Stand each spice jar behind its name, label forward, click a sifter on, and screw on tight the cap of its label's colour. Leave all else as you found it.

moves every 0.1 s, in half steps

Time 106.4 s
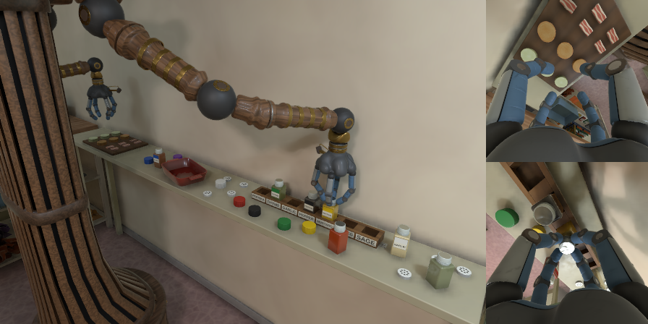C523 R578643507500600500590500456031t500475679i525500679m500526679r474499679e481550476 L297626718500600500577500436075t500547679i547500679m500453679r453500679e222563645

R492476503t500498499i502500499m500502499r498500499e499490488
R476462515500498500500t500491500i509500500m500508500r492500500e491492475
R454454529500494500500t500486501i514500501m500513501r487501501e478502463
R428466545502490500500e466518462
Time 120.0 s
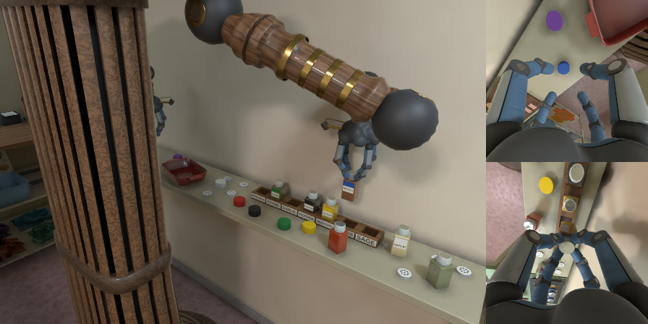C523 R591614497500600500596500529027t500477679i524500679m500524678r477500679e571541395 L387626644500600500577500436075t500547679i547500679m500453679r453500679e311563571

B500486500
hold
Rt500514492i482496491r519498490
hold
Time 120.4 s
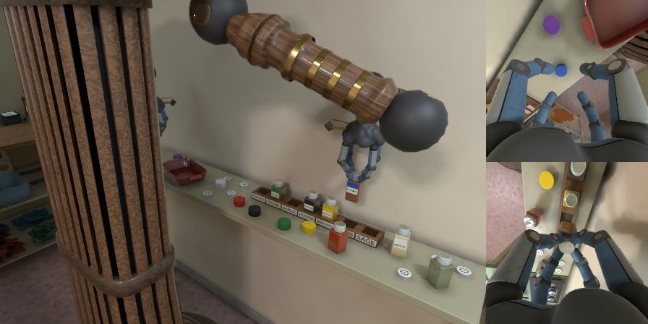C523 R593614496500600500596500529027t500477679i524500679m500524678r477500679e574541393 L388626643500600500577500436075t500547679i547500679m500453679r453500679e314563569

hold
hold
hold
hold
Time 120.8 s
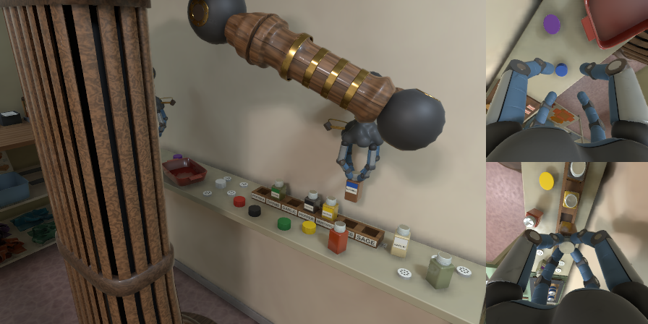C523 R593614496500600500596500529027t500477679i524500679m500523678r477500679e574541393 L388626643500600500577500436075t500547679i547500679m500453679r453500679e314563569

hold
hold
hold
R498504500
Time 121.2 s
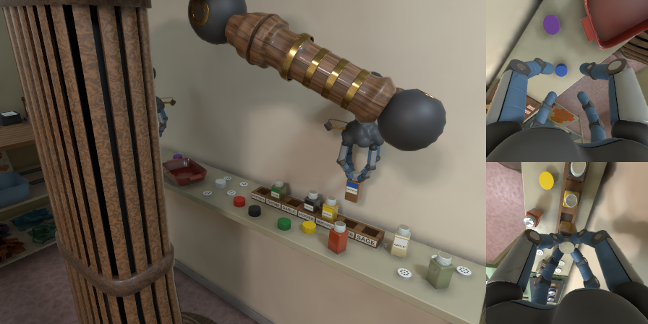C523 R593614496500600500596500529027t500477679i524500679m500523678r477500679e574541393 L388626643500600500577500436075t500547679i547500679m500453679r453500679e314563569

R498516498
R497538496
R497558496
R495568495
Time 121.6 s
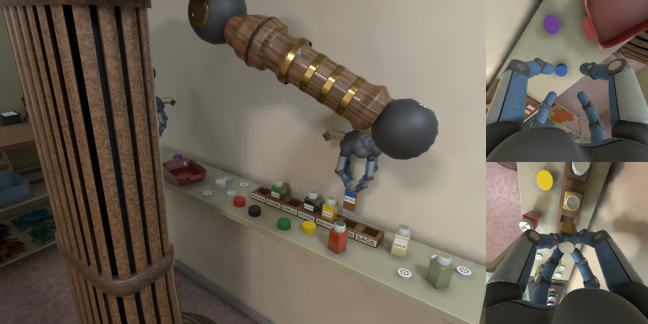C523 R592624495500600500596500529027t500477679i524500679m500523678r477500679e572545393 L388626643500600500577500436075t500547679i547500679m500453679r453500679e314563569

R495564495e487526504
R494544497e494516503
R496520498e498508504
R500506498e500502502
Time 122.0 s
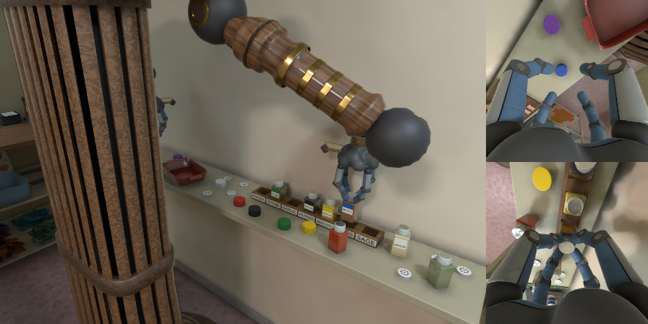C523 R592633495500600500596500529027t500477679i524500679m500523678r477500679e570550394 L388626643500600500577500436075t500547679i547500679m500453679r453500679e314563569

hold
R498498498500502500500
hold
hold
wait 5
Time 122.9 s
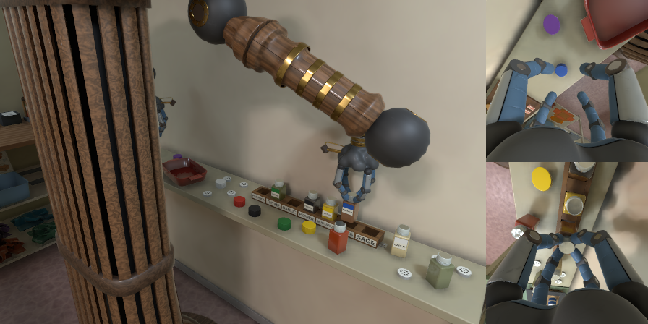C523 R592633495500600500596500528027t500477679i524500679m500523678r477500679e569550394 L388626643500600500577500436075t500547679i547500679m500453679r453500679e314563569

R500500498500498500500
R502504496500496500500
R502510496
R500514498500498500500
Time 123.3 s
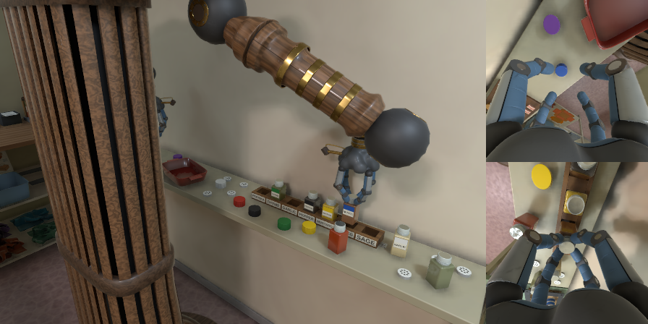C523 R592635495500600500595500530027t500477679i524500679m500523678r477500679e569550394 L388626643500600500577500436075t500547679i547500679m500453679r453500679e314563569

R498516500
R498518500
R498520498
R500520498
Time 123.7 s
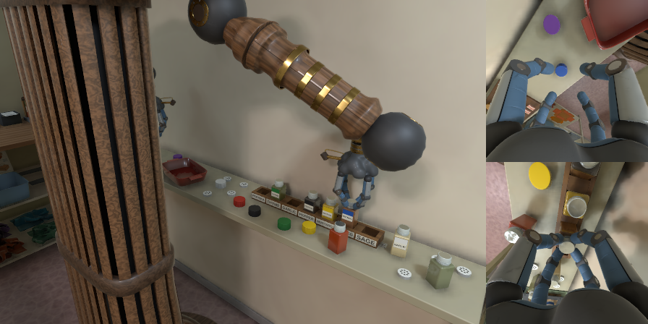C523 R592640495500600500595500530027t500477679i524500679m500523678r477500679e569552395 L388626643500600500577500436075t500547679i547500679m500453679r453500679e314563569

R500518498
R498514498
R498510498
R498506498
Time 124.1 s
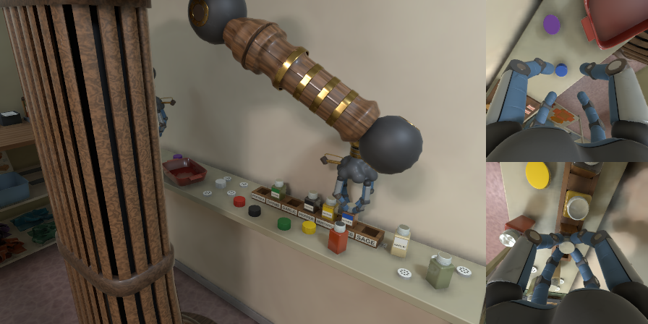C523 R592643495500600500595500530027t500477679i524500679m500523678r477500679e568554395 L388626643500600500577500436075t500547679i547500679m500453679r453500679e314563569

hold
hold
Rt500511495i487498494m499488494r514498493
Rt500504498i495499498m500496498r505499498
R500494498t500499500i501500500m500501500r499500500
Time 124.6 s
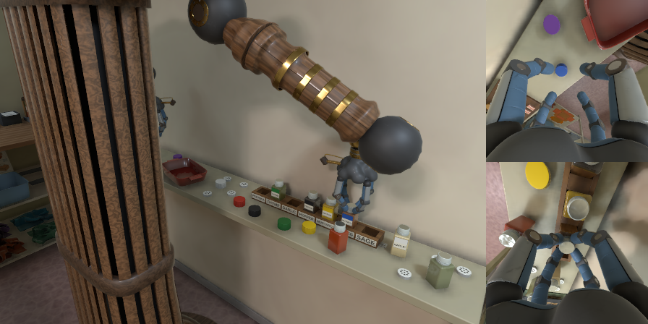C523 R592643495500600500595500530028t500476679i524500679m500524678r477500679e568554395 L388626643500600500577500436075t500547679i547500679m500453679r453500679e314563569

R500492498t500499500i501500500m500501500r499500500
R500486498t500499500i502500500m500502500r499500500
R503478494t500498499i502500499r498500499
R516466482t500495499i505500499m500505499r494500499e508474485
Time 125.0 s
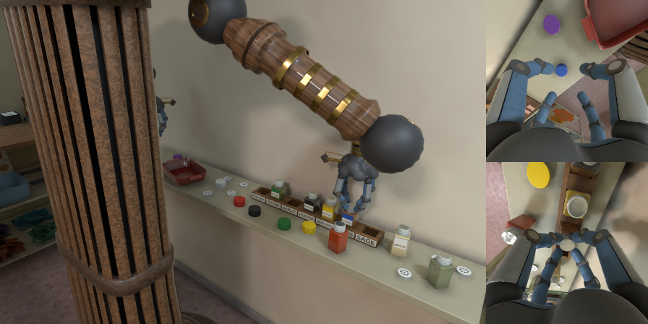C523 R593641495500600500595500530033t500474679i526500679m500526679r475500680e568553395 L388626643500600500577500436075t500547679i547500679m500453679r453500679e314563569

R534458466t500490500i510500500m500511500r489500500
R555468444t500487500i513500500m500514500r486500500
R573484428m500510501r490500500
R583496420e492470465
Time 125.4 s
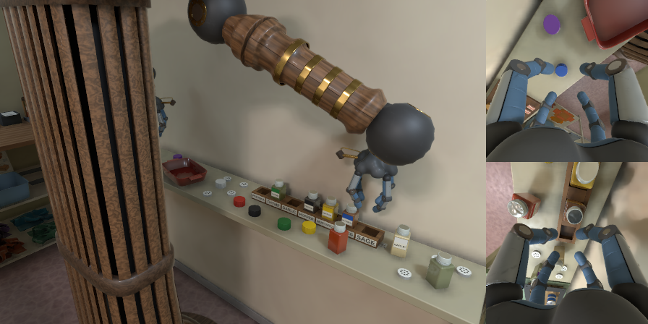C523 R605634483500600500595500530058t500461679i538500679m500539678r462500679e567546387 L388626643500600500577500436075t500547679i547500679m500453679r453500679e314563569

R585498420e496470469
R575498429e497478477
R560498441500500498500e496486483
R537498462e499490492
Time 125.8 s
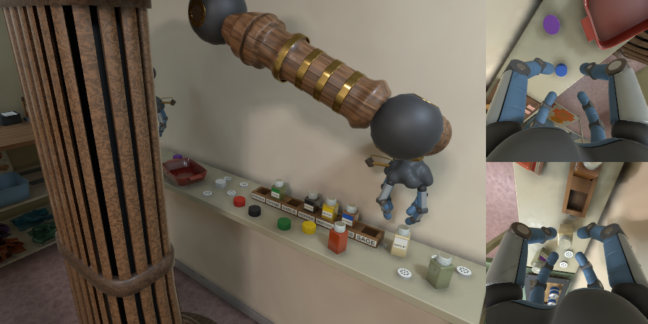C523 R621634468500600500595500530061t500459679i540500679m500540679r460500679e566541382 L388626643500600500577500436075t500547679i547500679m500453679r453500679e314563569

R517498480
R505498493
hold
hold
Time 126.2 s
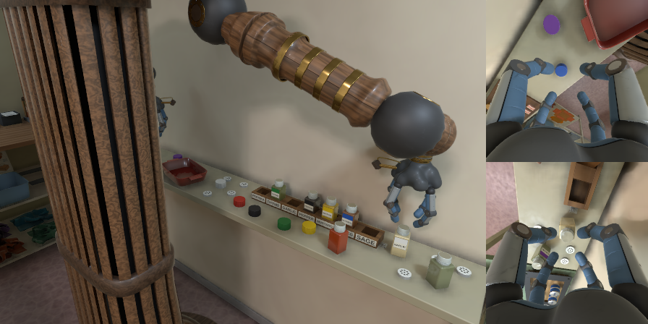C523 R624634465500600500595500530061t500459679i540500679m500540679r460500679e566540381 L388626643500600500577500436075t500547679i547500679m500453679r453500679e314563569

hold
hold
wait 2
R498506498t500504500i495500500m500495500r505500500
R500514500
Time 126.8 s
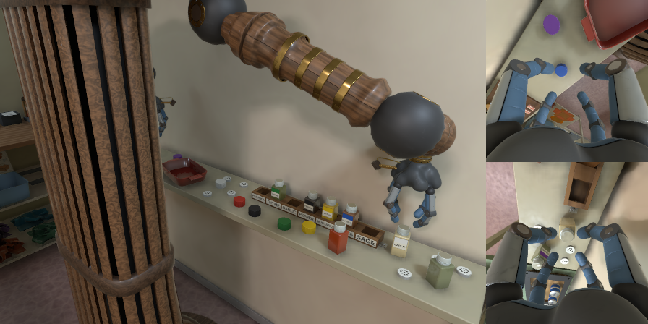C523 R624635465501600500595499530059t500460679i540500679m500539679r461500679e566540381 L388626643500600500577500436075t500547679i547500679m500453679r453500679e314563569

R500522500t500504500i495500500m500495500r505500500
R498530500t500504500i495500500m500495500r506500500
R498534500t500504500i495500500m500495500r506500500
R498532500t500504500i495500500m500494500r506500500
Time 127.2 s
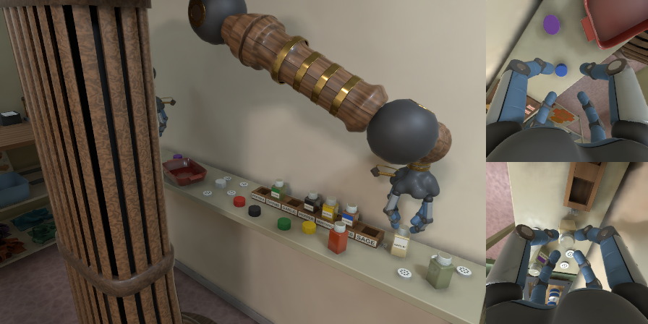C523 R624641465500600500595500530047t500466679i533500679m500533679r468500679e565544383 L388626643500600500577500436075t500547679i547500679m500453679r453500679e314563569

R498524500t500504501i495500500m500494500r506500500
R498516498t500504501i495500500m500494500r506500500
R498506498t500505500i495500500m500494500r506500500
Rt500506500i494500500m500494500r506500500
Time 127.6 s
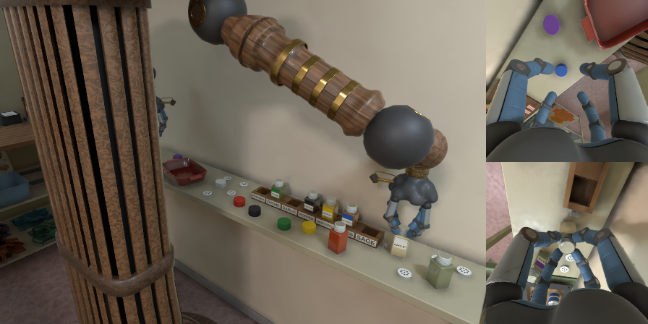C523 R624645465500600500595500530035t500471679i527500679m500526679r475500679e565546384 L388626643500600500577500436075t500547679i547500679m500453679r453500679e314563569

R498498500t500506500i494500500m500494500r506500500
Rt500506499i499500499m500499499r501500499
Rt500503498i494500497m500494497r507500497
Rt500507496i487500494m500487493r514500493
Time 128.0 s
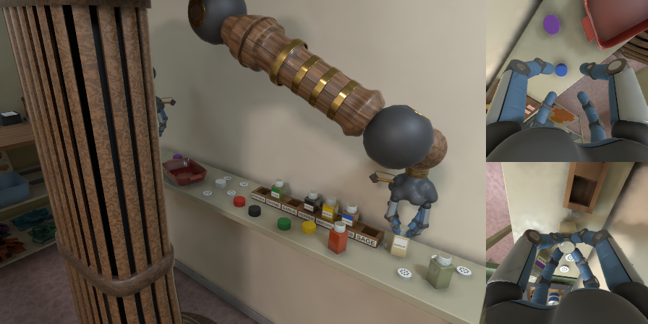C523 R624645465501600500595499530029t500476680i525500679m500524680r476500680e565546384 L388626643500600500577500436075t500547679i547500679m500453679r453500679e314563569

Rt500511493i481500490m500480489r520500489
Rt500512493i481500490m500480489r520500489
Rm500481490
Rr519500490
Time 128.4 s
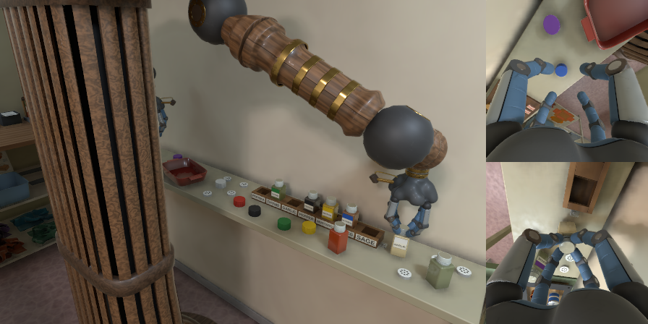C523 R624646465501600500595499530027t500476678i524500679m500523679r478500679e565546384 L388626643500600500577500436075t500547679i547500679m500453679r453500679e314563569

hold
hold
hold
R498496500
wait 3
R498488500
R496476501e508484499
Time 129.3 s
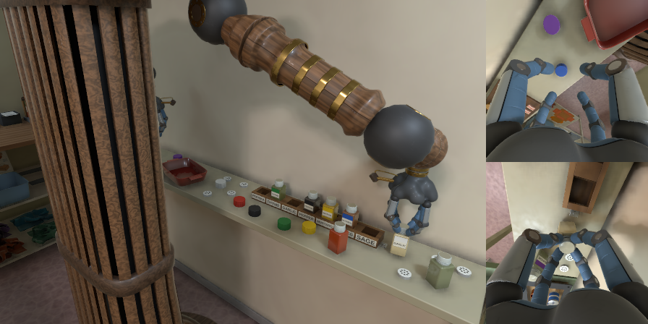C523 R624644466501600500595499530027t500476678i524500679m500523679r478500679e565546384 L388626643500600500577500436075t500547679i547500679m500453679r453500679e314563569

R487450508e509474493
R471426521500502500500e509472491
R451414538500504500500i481502490m499481490e511474495
R435412552500504502500e516476504
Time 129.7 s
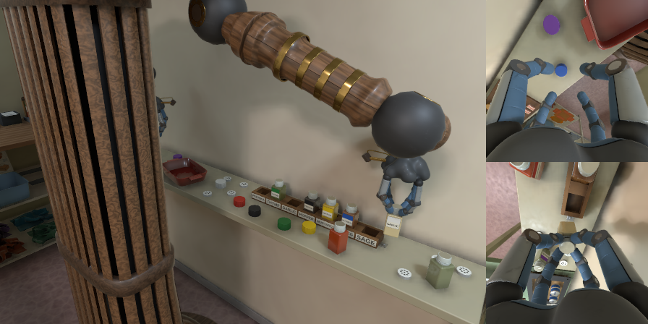C523 R616628472501600500596499529027t500476678i524500679m500523679r478500679e566540382 L388626643500600500577500436075t500547679i547500679m500453679r453500679e314563569

R423416565500504502500e520482515
R419428569500506502500e523490525
R419454571500506502500e522504533
R417480570500504502500e521518543
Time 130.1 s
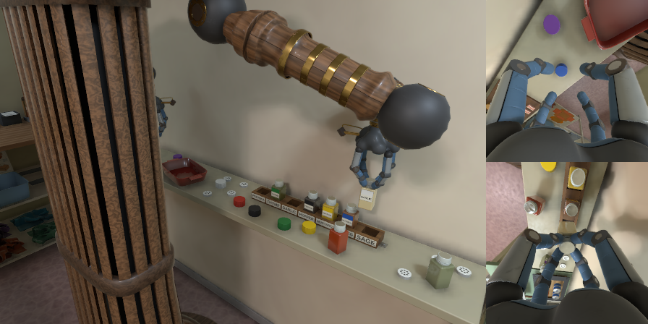C523 R599615488501600500597499525027t500476678i524500679m500523679r478500679e571538386 L388626643500600500577500436075t500547679i547500679m500453679r453500679e314563569

R417494570500504502500e520528551
R419498569500506500500e519528555
R417500568500506500500e521528561
R417498568500506502500e520528565
